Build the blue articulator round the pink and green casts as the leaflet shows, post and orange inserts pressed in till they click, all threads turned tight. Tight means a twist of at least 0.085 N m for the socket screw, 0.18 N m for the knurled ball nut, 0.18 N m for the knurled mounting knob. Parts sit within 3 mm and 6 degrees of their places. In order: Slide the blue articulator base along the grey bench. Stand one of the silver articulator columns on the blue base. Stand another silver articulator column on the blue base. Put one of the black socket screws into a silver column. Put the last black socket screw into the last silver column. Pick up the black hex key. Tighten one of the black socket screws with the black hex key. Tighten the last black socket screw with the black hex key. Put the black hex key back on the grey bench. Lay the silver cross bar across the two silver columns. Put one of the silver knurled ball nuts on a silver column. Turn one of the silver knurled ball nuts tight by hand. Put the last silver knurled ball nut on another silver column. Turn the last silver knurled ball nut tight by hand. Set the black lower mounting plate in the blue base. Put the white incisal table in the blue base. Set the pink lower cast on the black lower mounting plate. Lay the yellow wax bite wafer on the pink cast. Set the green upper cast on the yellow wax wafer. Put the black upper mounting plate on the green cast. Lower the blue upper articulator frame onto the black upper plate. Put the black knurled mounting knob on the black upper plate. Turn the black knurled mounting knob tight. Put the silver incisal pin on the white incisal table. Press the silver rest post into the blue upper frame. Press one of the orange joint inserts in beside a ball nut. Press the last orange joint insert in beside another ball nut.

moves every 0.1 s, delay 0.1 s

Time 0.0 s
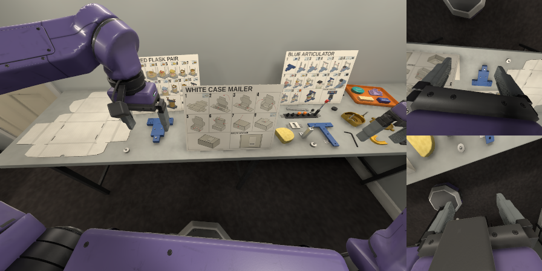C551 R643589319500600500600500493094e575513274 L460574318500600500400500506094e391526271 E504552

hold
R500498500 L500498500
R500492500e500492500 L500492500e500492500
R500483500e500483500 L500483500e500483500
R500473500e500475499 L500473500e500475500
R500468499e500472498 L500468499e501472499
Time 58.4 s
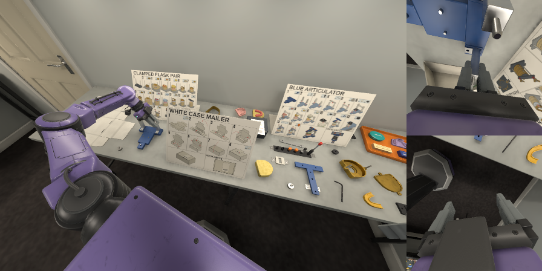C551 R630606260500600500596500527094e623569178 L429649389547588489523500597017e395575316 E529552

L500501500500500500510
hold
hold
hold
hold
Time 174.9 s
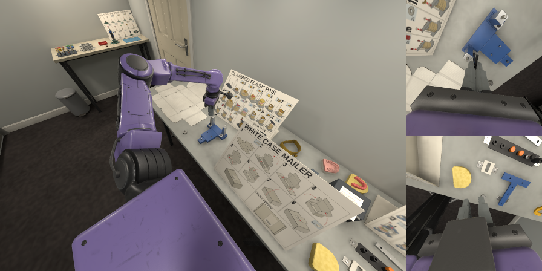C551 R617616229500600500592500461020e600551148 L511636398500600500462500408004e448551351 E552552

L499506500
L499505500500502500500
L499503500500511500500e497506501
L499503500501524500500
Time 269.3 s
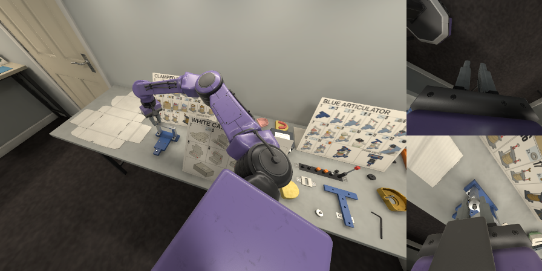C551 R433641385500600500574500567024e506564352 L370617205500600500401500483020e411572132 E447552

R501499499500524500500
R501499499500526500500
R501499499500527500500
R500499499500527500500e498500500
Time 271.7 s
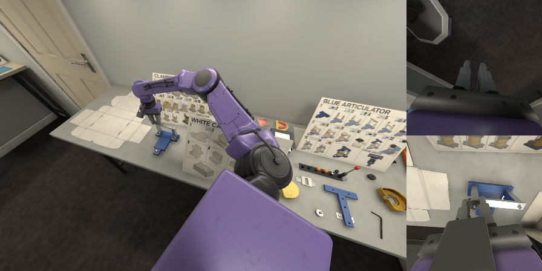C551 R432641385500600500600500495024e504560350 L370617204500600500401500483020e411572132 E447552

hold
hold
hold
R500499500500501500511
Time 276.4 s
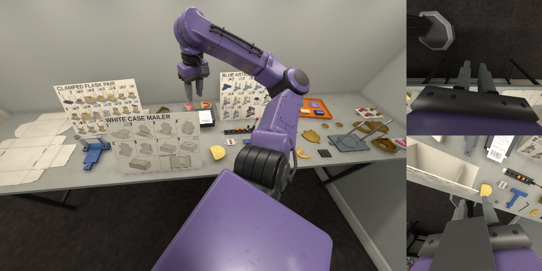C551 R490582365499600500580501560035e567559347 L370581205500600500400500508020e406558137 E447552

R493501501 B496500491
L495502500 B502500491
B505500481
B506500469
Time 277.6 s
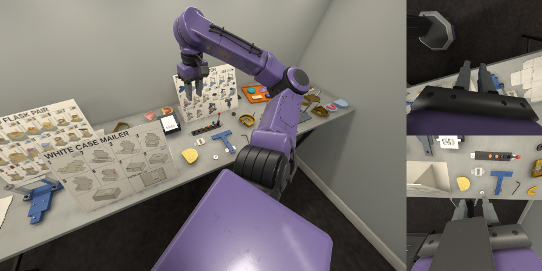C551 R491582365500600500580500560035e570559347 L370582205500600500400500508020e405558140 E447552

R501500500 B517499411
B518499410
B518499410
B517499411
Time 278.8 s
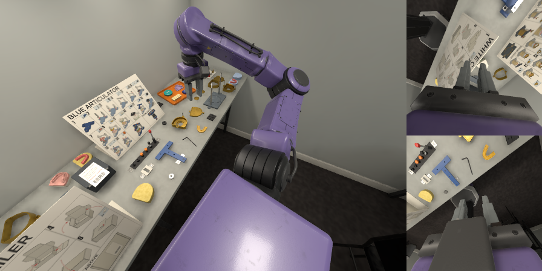C551 R491582365500600500580500560035e568559347 L370582205500600500400500508020e406557138 E447552

B506500474
B504500483
R498499499 L500500498
hold
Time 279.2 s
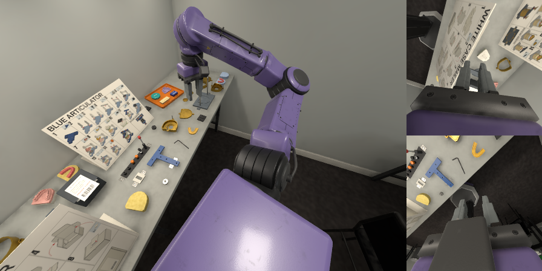C551 R490582365500600500580500560035e566559348 L370582205500600500400500508020e408558136 E447552

hold
hold
hold
R500501500
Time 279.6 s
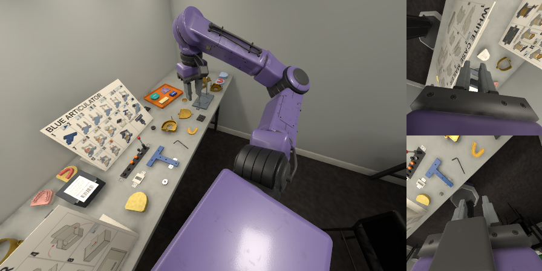C551 R490582365500600500580500560035e566558348 L370582205500600500400500508020e408558137 E447552

L500500500500499500500
hold
hold
hold
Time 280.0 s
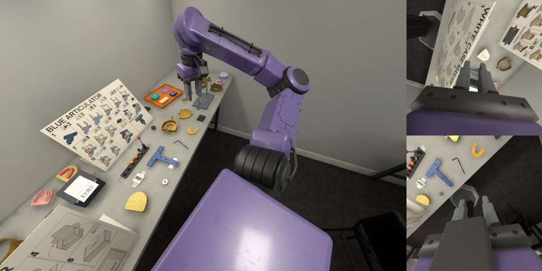C551 R490582365500600500580500560035e566558348 L370582204500600500400500507020e408558136 E447552

hold
L502500500
L510503501500499500500
L521507502500497500517
L536513507500494500500
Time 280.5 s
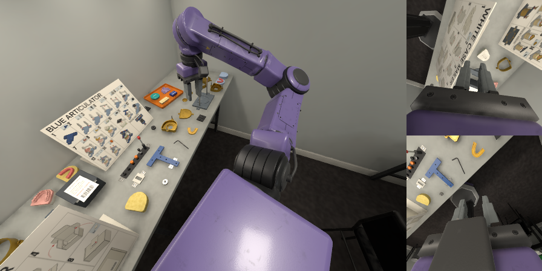C551 R490582365500600500580500560035e566558348 L372582205500600500400500507020e408559135 E447552

L548518513500492500500
L555522522500490500500
L557525528500488500500e497503502
L556526533500486499500e494491508
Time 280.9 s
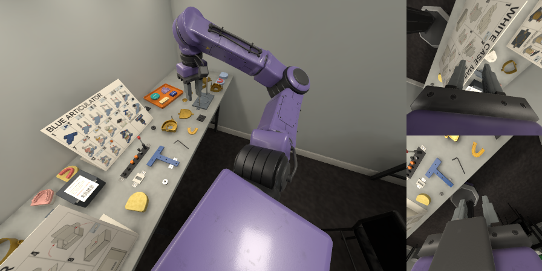C551 R490582365500600500580500560035e566558348 L387588210499600500400499497037e409562134 E447552

L554528536500485499500e490483515
L552528539501484499500e489471521
L550528541501483499500e486466529
L548528543501482499500
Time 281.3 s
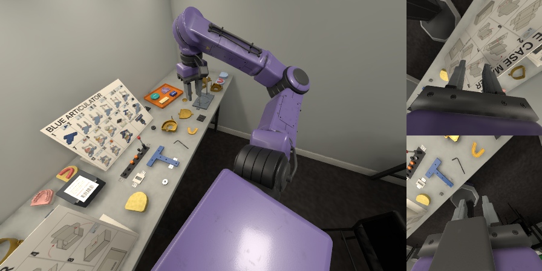C551 R490582365500600500580500560035e566558348 L405597222500600499402499480037e405554140 E447552

L546529545501482499500
L545529547501482500500
L543529549501481500500
L541529550502481500500
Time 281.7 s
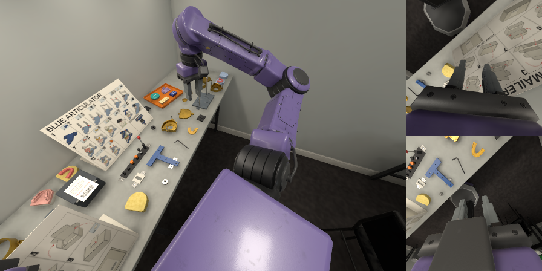C551 R490582365500600500580500560035e566558348 L420607237499600499409499459037e400538160 E447552

L540530551502480499500e496471580
L538530552502481499500e501480582
L537530553502481499500e506487584
L535530555502481499500e512494582
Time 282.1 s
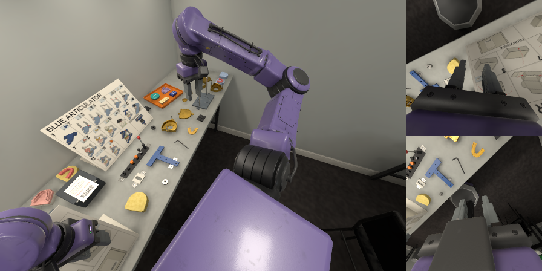C551 R490582365500600500580500560035e566558348 L433617253499600499420499440037e400530188 E447552

L533530556502481499500e517500579
L531531557502482499500e521506575
L529531558501483500500e524512571
L526531559501483500500e526518567
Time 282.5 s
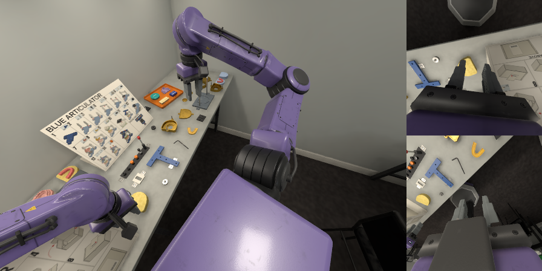C551 R490582365500600500580500560035e566558348 L444627272500600499435499424037e406530214 E447552

L523532560501484500500e526523561
L519533561502485499500e526528555
L514535560502486500500e523537550
L508537557502488500500e520542543
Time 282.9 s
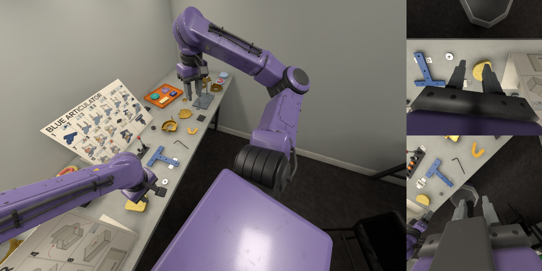C551 R490582365500600500580500560035e566558348 L450637289500600498448498414037e413536230 E447552

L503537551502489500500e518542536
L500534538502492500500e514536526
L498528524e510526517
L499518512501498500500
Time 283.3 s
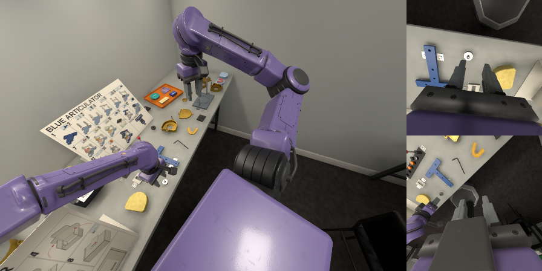C551 R490582365500600500580500560035e566558348 L452650307500600499461499408037e420552244 E447552

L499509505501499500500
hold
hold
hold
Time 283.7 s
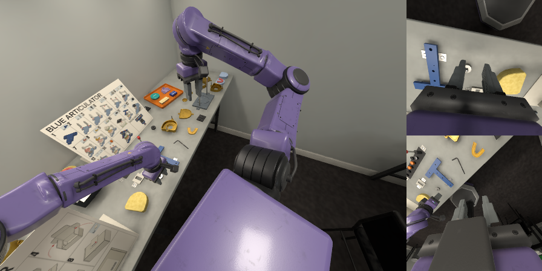C551 R490582365500600500580500560035e566558348 L452654309500600499462499407037e421554245 E447552

L499489501
L498479502
L491472509
L485476515
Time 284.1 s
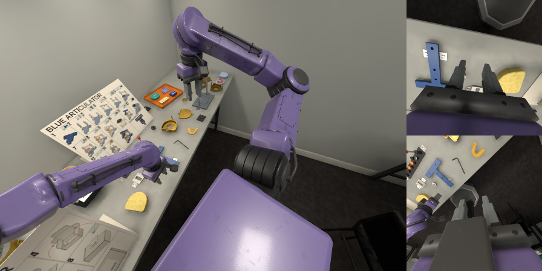C551 R490582365500600500580500560035e566558348 L451650309500600500462500407037e421551244 E447552

L480492521e497511501
L480510521
L485524515
L492526508
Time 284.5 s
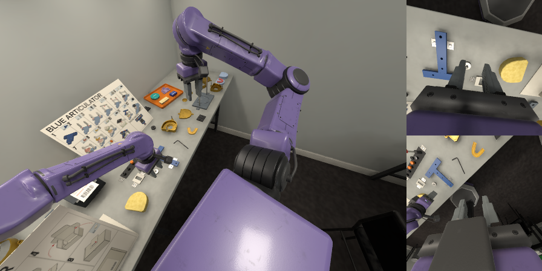C551 R490582365500600500580500560035e566558348 L445648316500600500462500407037e421556245 E447552

L498519502501500500500
hold
hold
hold
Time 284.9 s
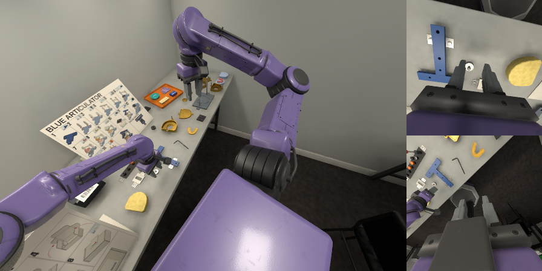C551 R490582365500600500580500560035e566558348 L444654317500600500462500407037e421559246 E447552

hold
L497500502500498500500
L495500504500495500500
L493500506500490500500
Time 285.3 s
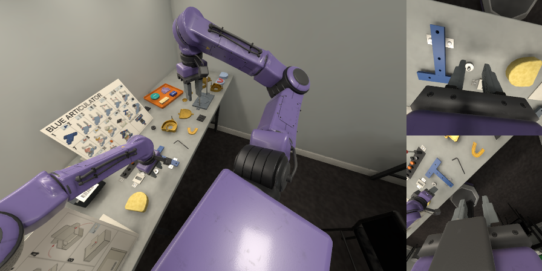C551 R490582365500600500580500560035e566558348 L443654317500600500463500407037e421559246 E447552

L492500508500487500500
L491500509500485500500
L490500509500485500500
L492500507500488500500
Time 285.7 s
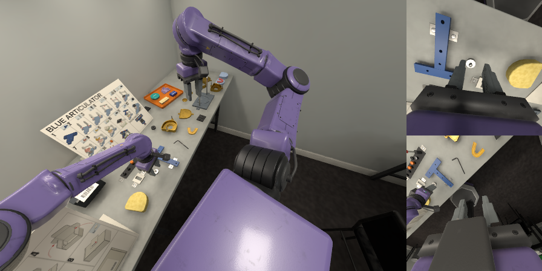C551 R490582365500600500580500560035e566558348 L441654320500600500475500403037e422560247 E447552

L493499505500491500500
L496499503e499504500
hold
hold
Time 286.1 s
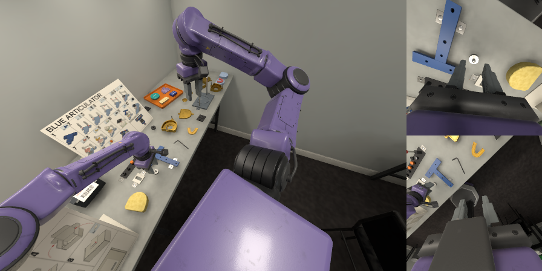C551 R490582365500600500580500560035e566558348 L439654322500600500487500401037e423561248 E447552

hold
L500509500
L500519500e499516501
L500527500e499524502
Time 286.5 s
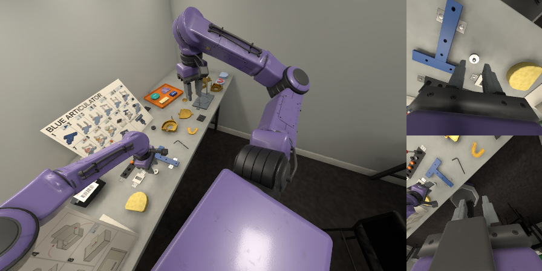C551 R490582365500600500580500560035e566558348 L438654322500600500487500401037e423562248 E447552

L500529500e499525501
L500525500e501521502
L501520499
L500512499
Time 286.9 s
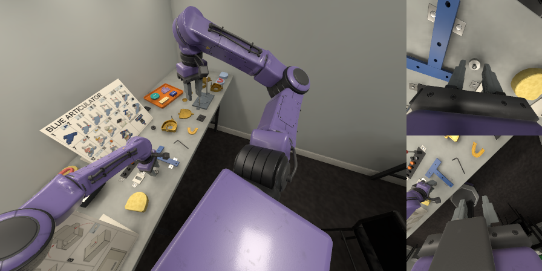C551 R490582365500600500580500560035e566558348 L439664322500600500487500401037e423571249 E447552

hold
L500501500
hold
L500500500500500500463
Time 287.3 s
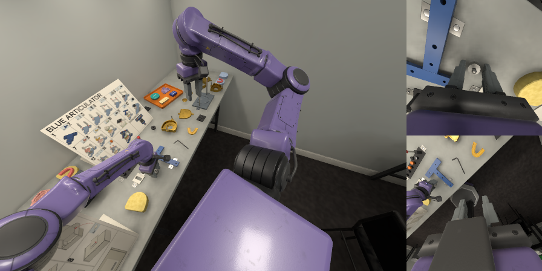C551 R490582365500600500580500560035e566558348 L438666322500600500487500401037e423572249 E447552

hold
hold
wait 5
E505500
E519500
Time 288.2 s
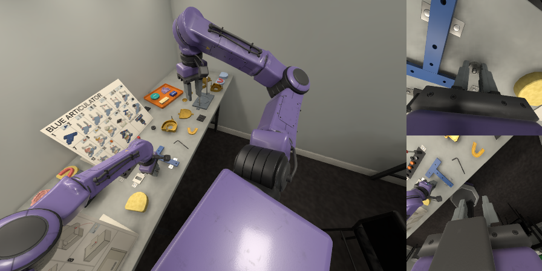C551 R490582365500600500580500559035e566558348 L439666322500600500487500401024e423572249 E447552

E542500
E570500
E598500
E624500
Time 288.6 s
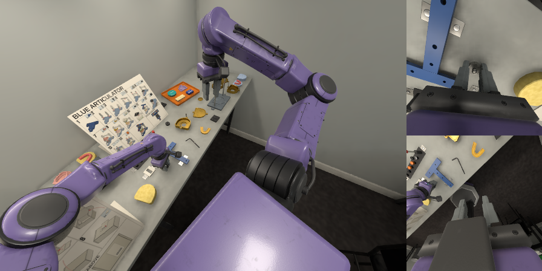C551 R520582364500600500592500540035e590558330 L460666333500600500465500406024e429572266 E460552

E646500
E664500
E677500
E684500
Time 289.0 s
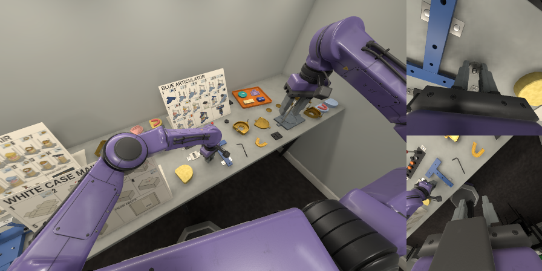C551 R585582335500600500599500487035e628558270 L518666339500600500422500437024e456572297 E491552

E686500
E682500
E673500
E658500
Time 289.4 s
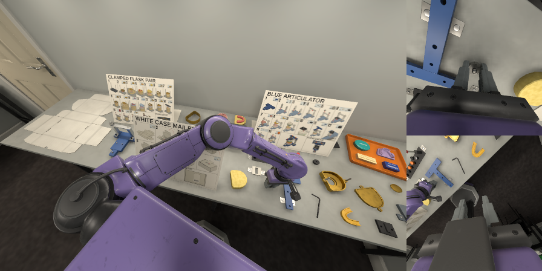C551 R633582237500600500556500417035e613558162 L592666290500600500401500517024e520572308 E539552

E639500
E615500
E588500
E558500
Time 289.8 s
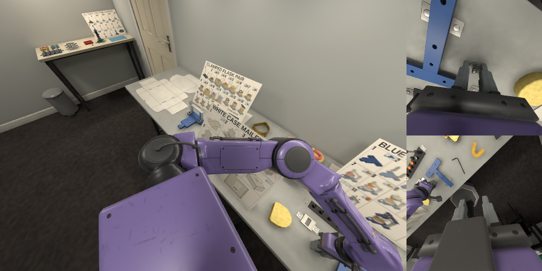C551 R618582170500600500507500400035e563558115 L609666236500600500423500564024e555572288 E569552

hold
hold
hold
hold
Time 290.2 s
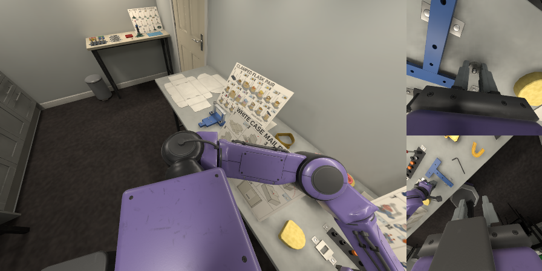C551 R610582157500600500496500400035e549558109 L608666225500600500430500572024e561572282 E576552

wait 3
L500489500500499500500
L502477502500498500500
L507460508500496500500
L513450518500495500500e500470518
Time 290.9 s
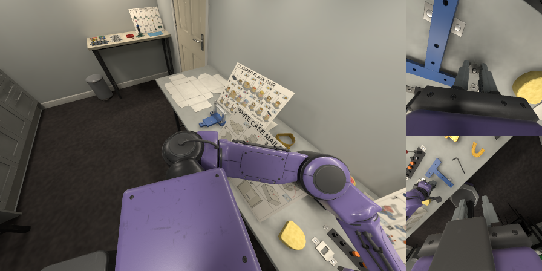C551 R610582157500600500496500400035e549558109 L608664225500600500430500571024e561570282 E576552

L520448530500494500500e499471526
L524452542500493500500e499475530
L525461553500492500500e498479535
L523468559500490501500e495482538
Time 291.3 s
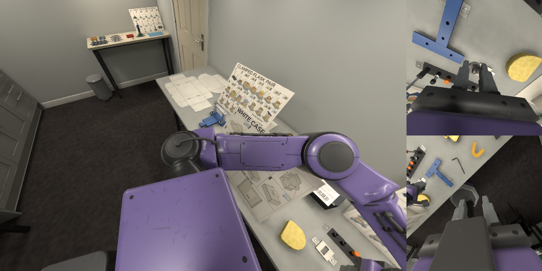C551 R610582157501600500496500400035e549558109 L614647233501600500425500567024e561560290 E576552

L519474564500490501500e494484540
L515479567500489501500e492486541
L511483569500489500500e491488542
L507486570500489500500e488488542
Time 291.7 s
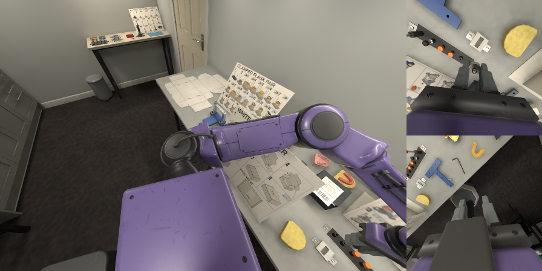C551 R610582157500600500496500400035e549558109 L622637256500600499417500556024e558553307 E576552

L503489570501488500500e485489542
L500490571501488500500e483490541
L497492571501487500500e481491540
L494493571500487501500e479493539
